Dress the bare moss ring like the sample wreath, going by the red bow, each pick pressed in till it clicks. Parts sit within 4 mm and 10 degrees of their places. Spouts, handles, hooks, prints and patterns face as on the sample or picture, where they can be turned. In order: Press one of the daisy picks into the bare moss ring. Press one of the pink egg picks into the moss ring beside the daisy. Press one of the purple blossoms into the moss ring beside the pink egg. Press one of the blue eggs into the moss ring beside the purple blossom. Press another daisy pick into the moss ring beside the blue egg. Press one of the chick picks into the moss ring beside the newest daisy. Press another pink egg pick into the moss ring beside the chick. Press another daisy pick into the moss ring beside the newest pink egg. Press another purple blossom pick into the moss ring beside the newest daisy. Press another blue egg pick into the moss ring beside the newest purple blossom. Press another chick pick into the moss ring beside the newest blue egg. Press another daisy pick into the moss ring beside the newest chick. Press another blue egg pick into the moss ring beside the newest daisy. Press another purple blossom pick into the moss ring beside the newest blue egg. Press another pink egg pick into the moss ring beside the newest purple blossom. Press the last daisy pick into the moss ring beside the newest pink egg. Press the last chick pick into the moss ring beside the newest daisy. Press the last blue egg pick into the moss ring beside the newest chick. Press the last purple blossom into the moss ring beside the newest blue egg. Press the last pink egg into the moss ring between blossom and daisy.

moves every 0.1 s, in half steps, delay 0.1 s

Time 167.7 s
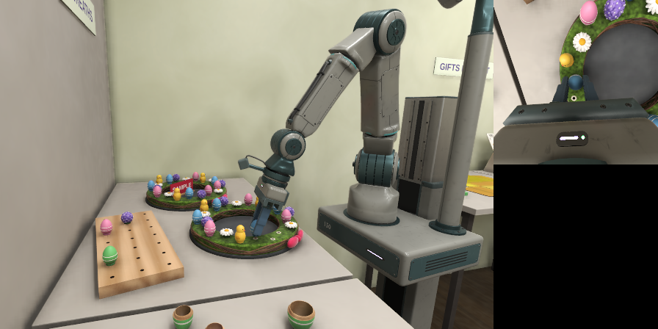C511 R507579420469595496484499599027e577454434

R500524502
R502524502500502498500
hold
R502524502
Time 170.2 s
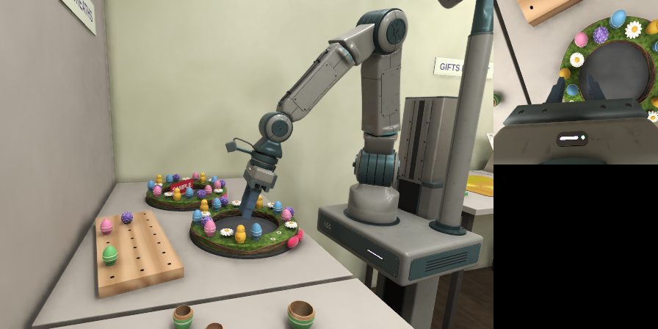C511 R494567423470595496485500599043e577453436

R386502531
R386502529
R386500529
R386500531
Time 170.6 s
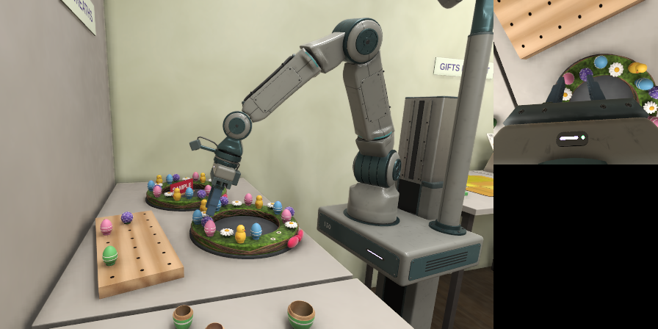C511 R474568429470595496485500599043e565459434

R386500531
R386500531
R386500531
R388500531
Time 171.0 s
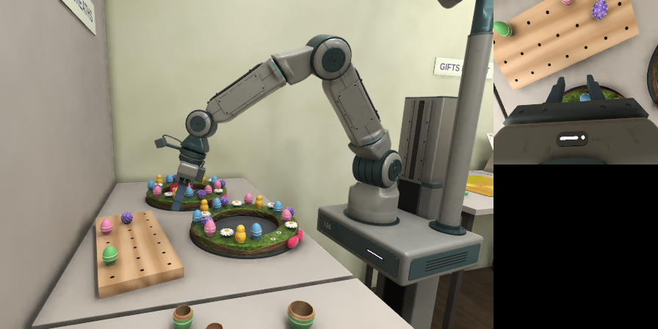C511 R451568435470595496485500599043e548468434

R386500531
R388500529
R396506526
R410514523
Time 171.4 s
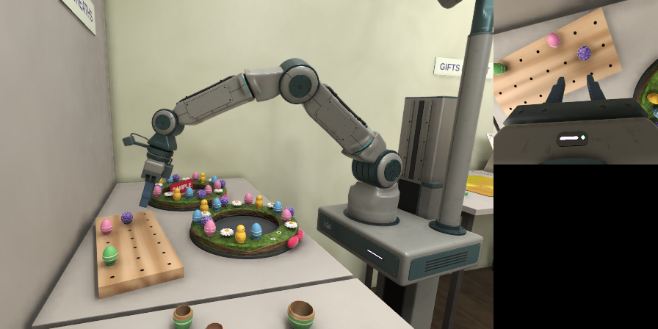C511 R425568442471595496485500599043e527487438

R435518517
R459518511
R480510504
hold
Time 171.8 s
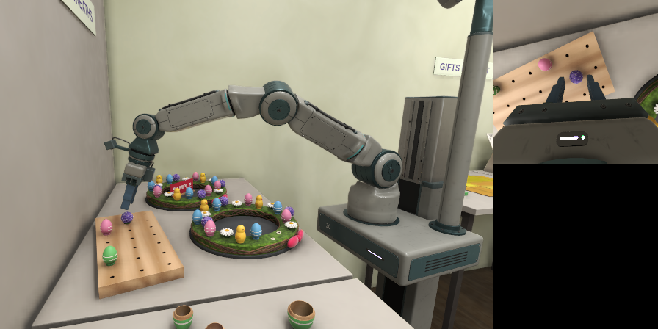C511 R416571445470595496485500599043e520497442

hold
hold
R500528500
R500554498e491520491
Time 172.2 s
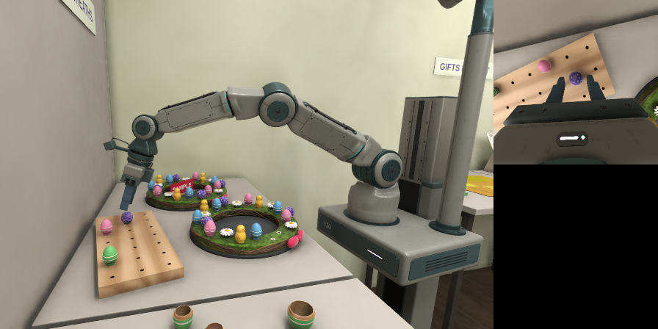C511 R415573445470595496485500599043e519498442

R500558498e491522491
R500538500e494516494
R502518502
hold
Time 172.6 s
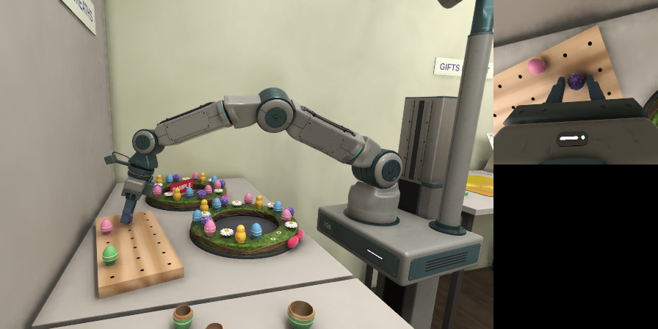C511 R415582445470595496485500599043e517501441

hold
R500498500500500500474
hold
hold
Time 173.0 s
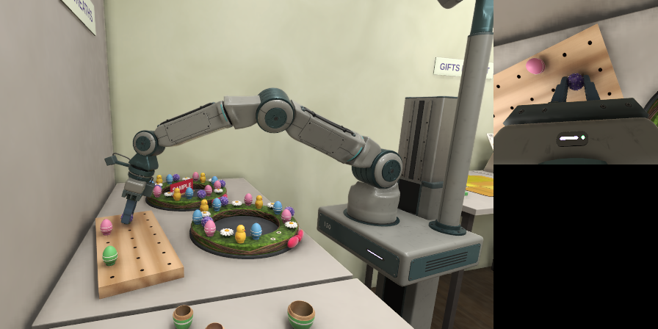C511 R415582445470595496485500599029e517502441

R500500500
R500496500
R500478500
R502454500
R512428497
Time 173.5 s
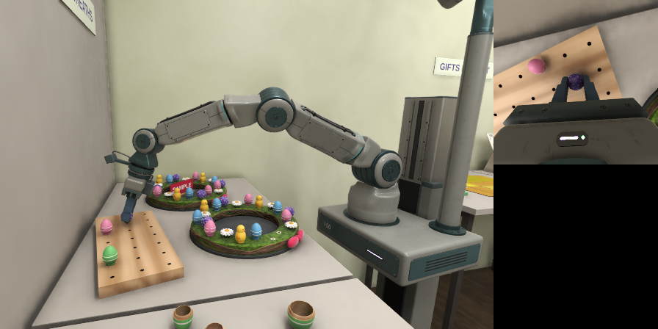C511 R415579445470595496485500599028e518501441

R526416494
R551424488
R577444482
R596470474
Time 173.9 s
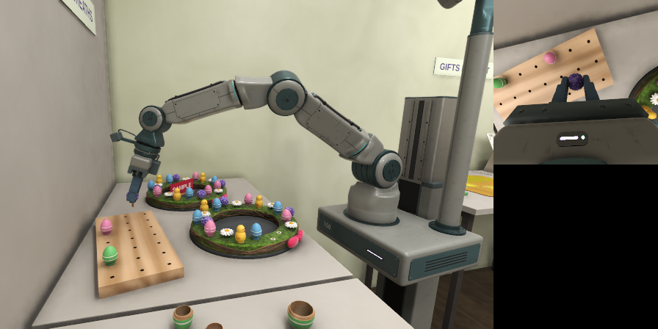C511 R423564443470595496485500599028e524490440

R604490474
R608500475
R608500475e581436482
R610500475
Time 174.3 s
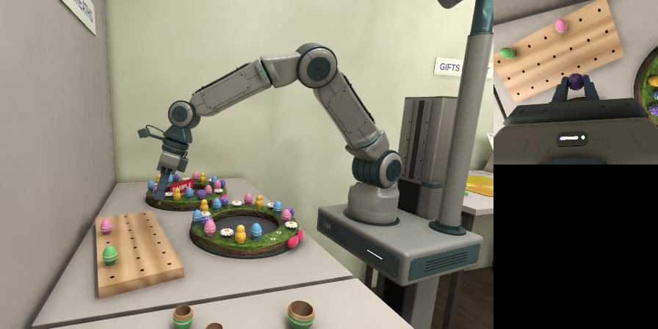C511 R444562438469595495485500599028e541473436

R608502473
R608500475
R608498475
R608500475
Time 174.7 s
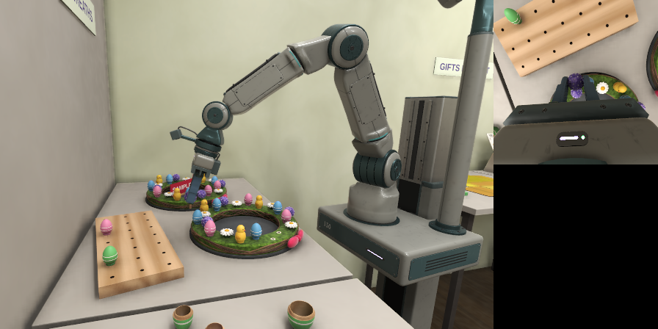C511 R466562432469595495485500599028e557462435

R606500476
R606500476
R608498473
R608500473
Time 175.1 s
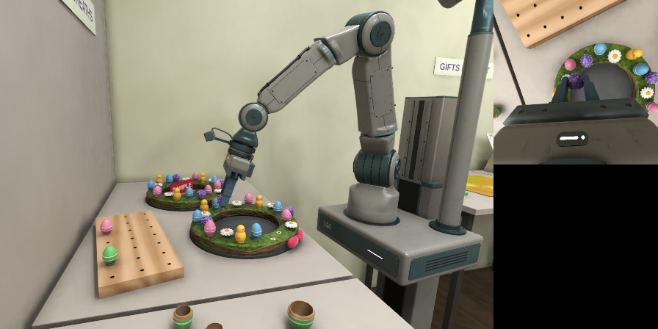C511 R491562426469595495485500599028e578452440

R606500474
R600506476
R591516479
R567534485
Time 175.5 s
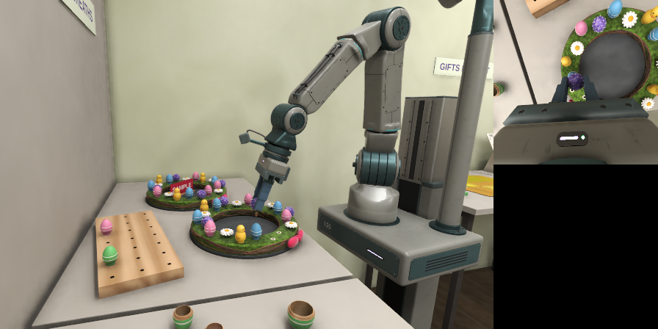C511 R512563421470595496485500599028e589448448

R545550488
R524550494
R510538497
R502520502
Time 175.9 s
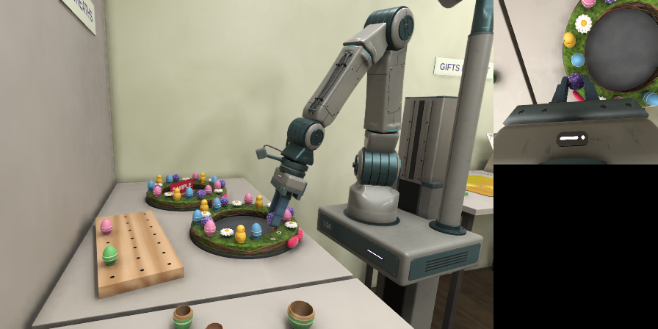C511 R518572420470595496485500599028e589449445

hold
R500500500
hold
R500502500
R500508500
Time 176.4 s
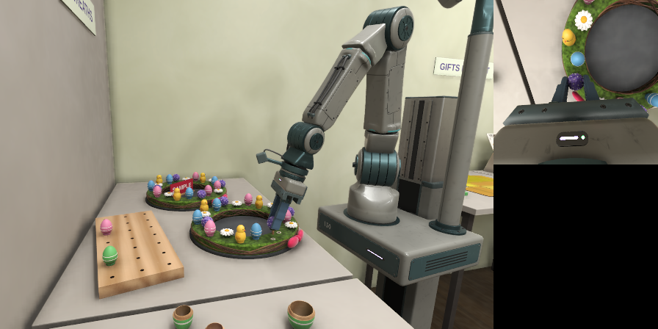C511 R518574420470595496485500599028e588450442

R500516500
R500522500
R500522500
R500514500
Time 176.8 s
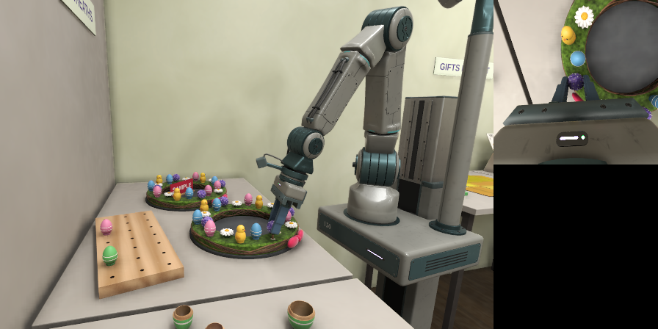C511 R518577420470595496485500599028e586450440

R500506500
hold
hold
R500510500
R500522500
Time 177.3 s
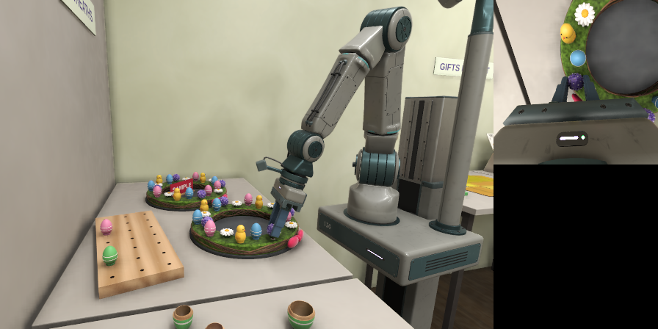C511 R518578420470595496485500599028e585451439

R500528500
R500526500
hold
R500526500
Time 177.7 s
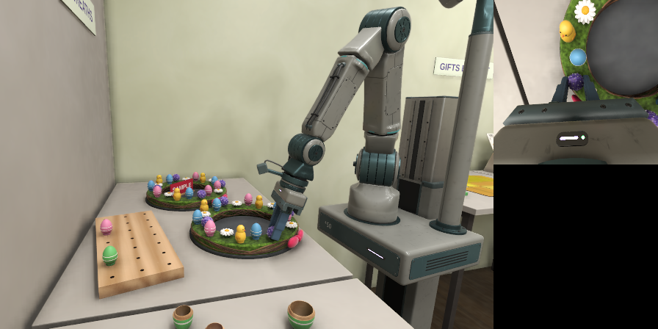C511 R518580420469595495485500599029e583452437

hold
hold
R500510500
R500498500
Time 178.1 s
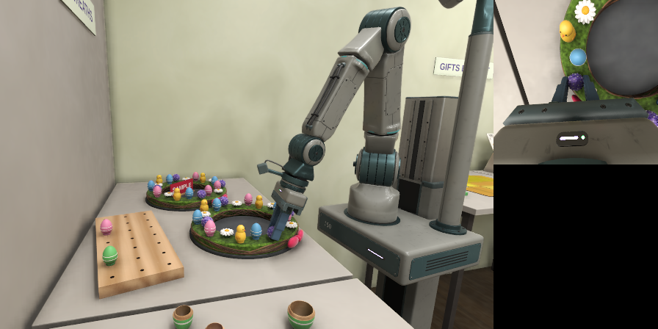C511 R518580420469595495485501599028e583452438

R500494500
hold
hold
R498494502502500500512
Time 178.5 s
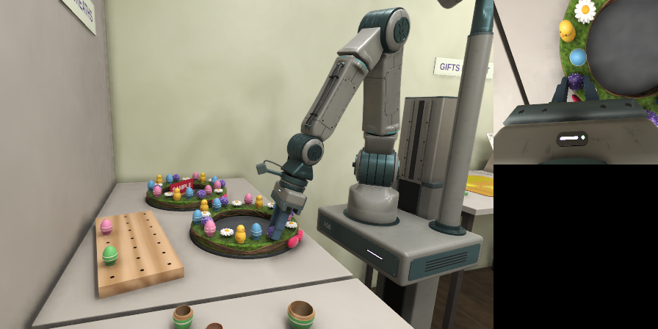C511 R518580420470595495485500599028e583452438

hold
hold
hold
R500498500
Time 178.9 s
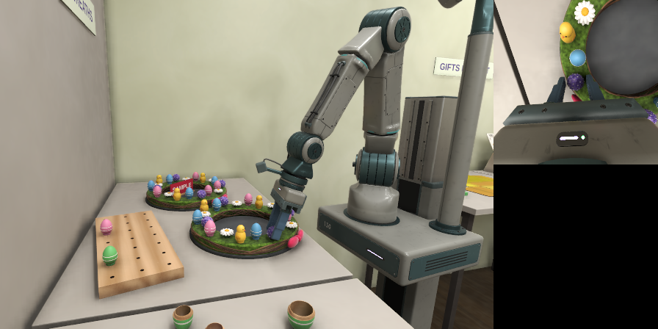C511 R518579420470595496485500599040e584451438

R500478500
R500454498
R496442500
R486446501
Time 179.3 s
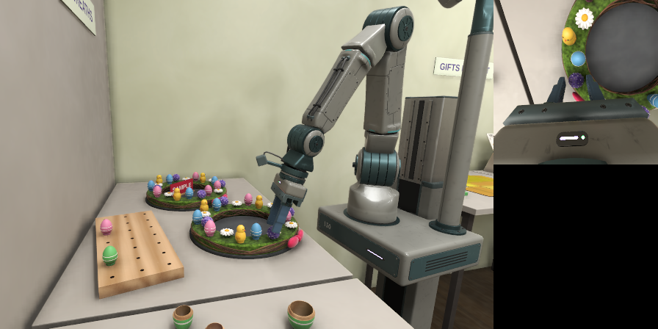C511 R518573419470595496485500599040e587450441

R462468503500500500500e500500504
R438488503500498500500e476510470
R414502505
R398502506500498500500
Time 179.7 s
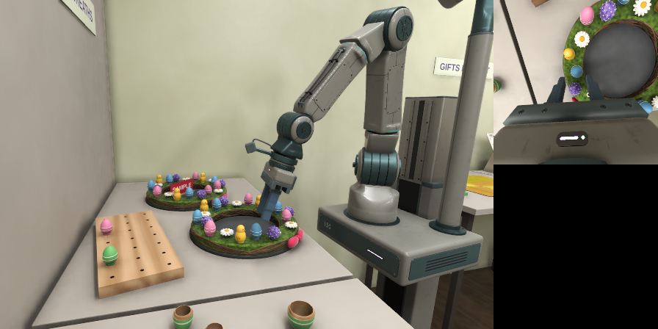C511 R509568420470595495484500599040e588450443

R392502509
R392500507500496500500
R392500507
R390500507
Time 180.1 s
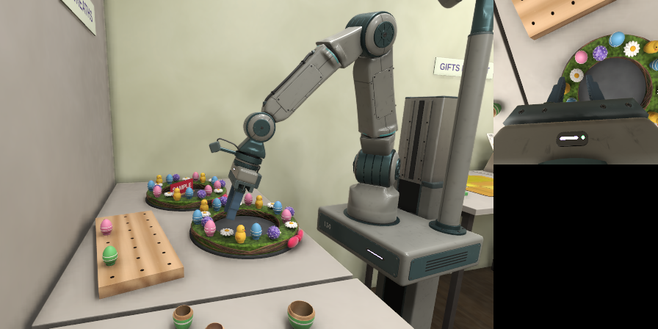C511 R484568422471596495482500598040e570457434

R392500505500498502500
R392500505
R392500507498496502500
R392500507e427552490
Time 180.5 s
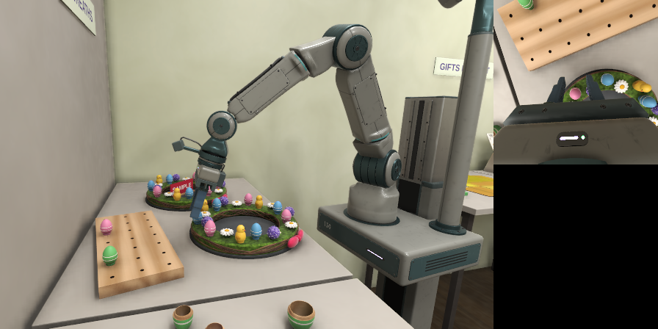C511 R465568423470595495481500598040e558463431

R392500507
R394500504500498500500
R392500507500496500500
R392500507
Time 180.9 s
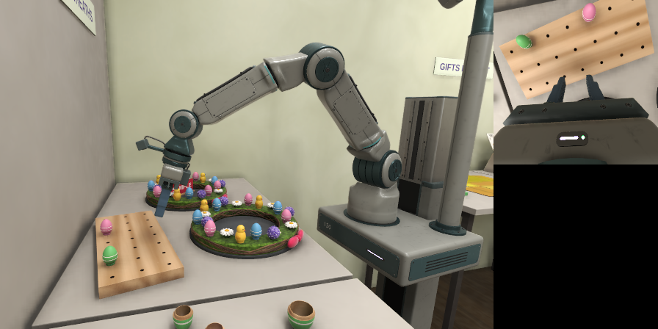C511 R443568424471595494479500598040e542474430

R392500505500498502500
R392500507500498502500
R400506506
R414512505498498502500
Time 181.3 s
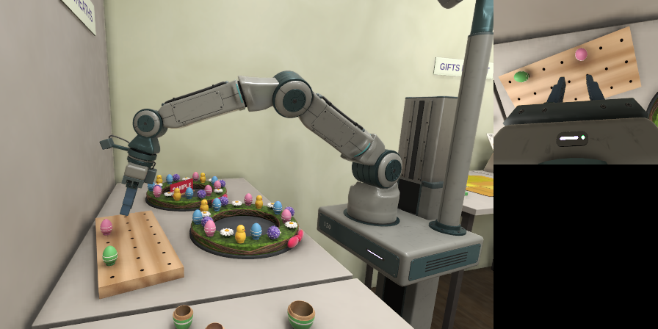C511 R421568426471596494478500597040e526491433

R438516501
R460516501
R480512500500498502500
hold
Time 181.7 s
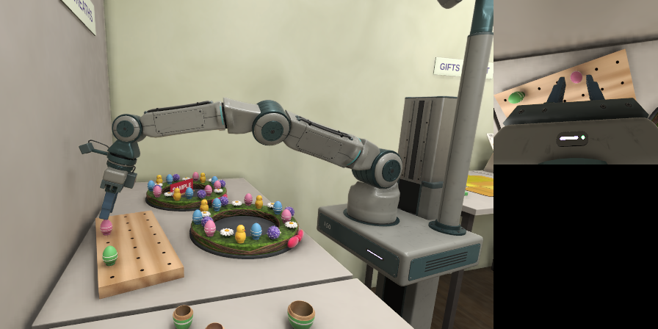C511 R409572426471595493476500597040e514511439

hold
hold
R500522500
R500546500
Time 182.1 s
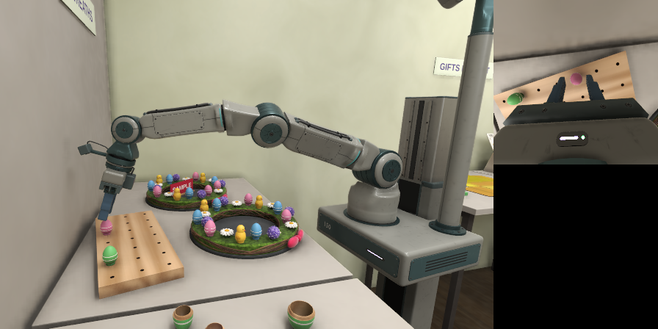C511 R409572426470595493476500597040e514511439

R500552500
R498536500
R500520500
hold
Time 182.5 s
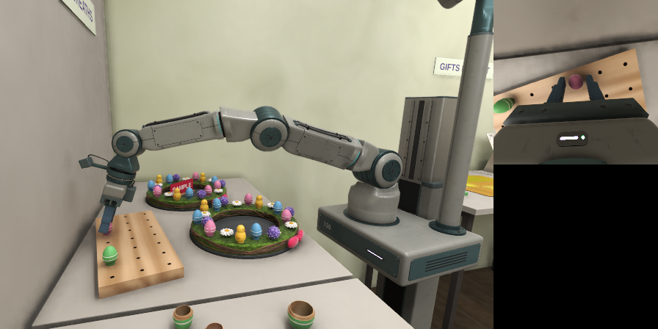C511 R409581426470595493476500597040e513514438

hold
R502498500500500500474
hold
hold
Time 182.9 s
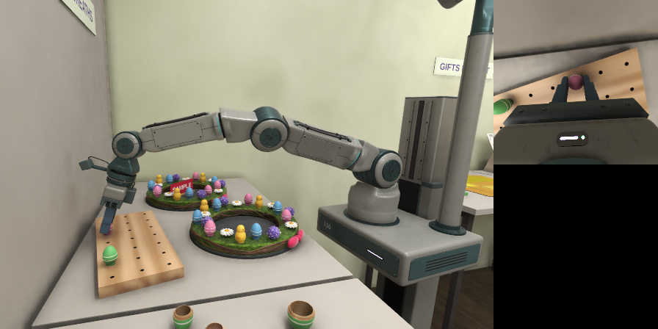C511 R409581426470595493476500597027e513514438

hold
R500496500
R500478500
R502454502
R512428501500494500500
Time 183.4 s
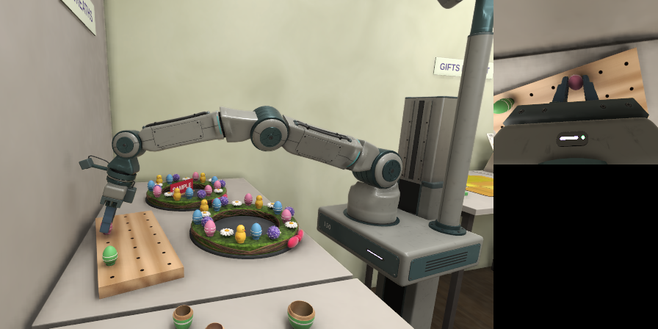C511 R409580426471595493476500597027e514513438

R528414502500488500500
R556424502500480500500
R585444503500474500500e571378488
R606472502500470500500
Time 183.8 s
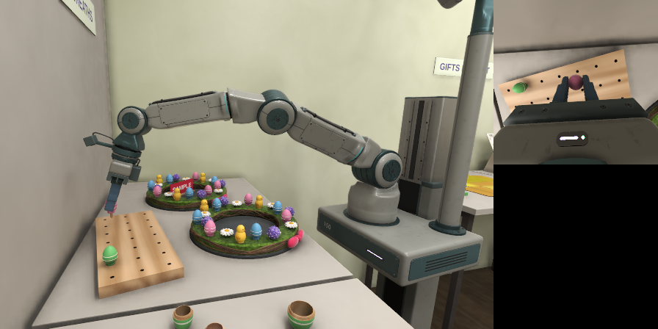C511 R415565427471595491469500595027e519499438

R619488503500470500500
R623500504502470498500
R623502504502470498500
R621502503500470498500
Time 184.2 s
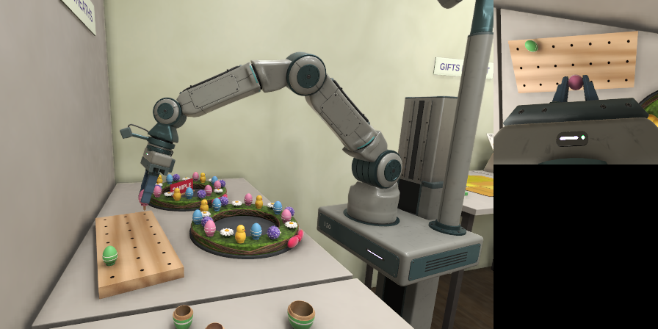C511 R438561427473595484449500586027e537476439

R621502504500470498500
R621500506500470498500
R623502504502470498500
R621500504502472498500
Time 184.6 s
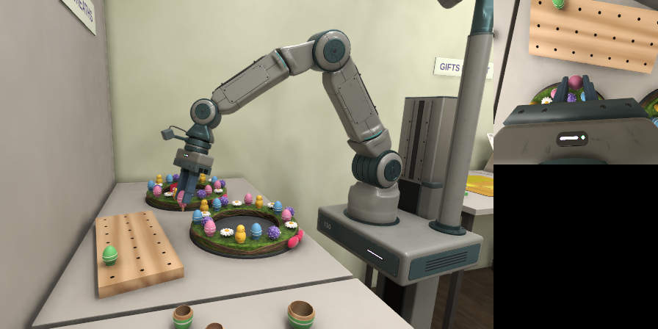C511 R462561427477595479432500573027e552462445

R621500504500472498500
R621500504500470498500
R621500504500470498500
R619500503500470498500
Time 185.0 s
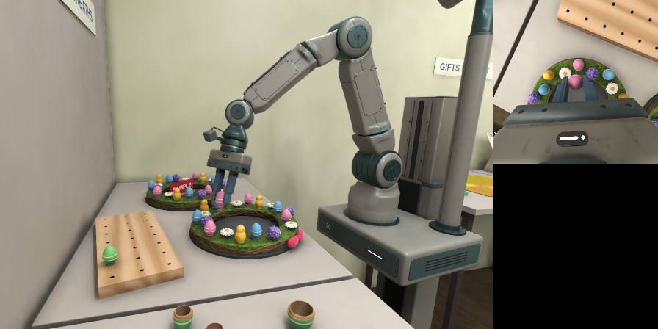C511 R487561428482595475418500558027e568453452

R619502503500470498500
R611506505500470498500
R601516504502472498500
R574534502502480498500
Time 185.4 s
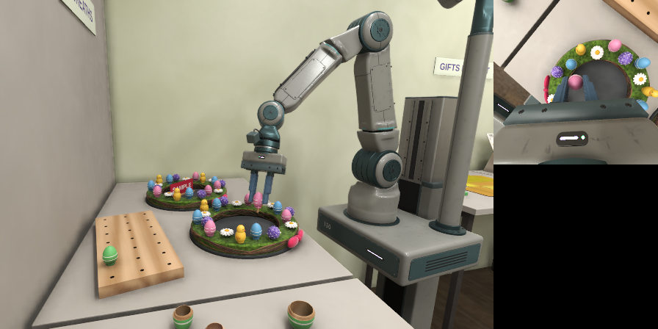C511 R514562429489595471407500536027e586448459

R550550500500486498500
R526550502
R510538501500498500500
R502520502
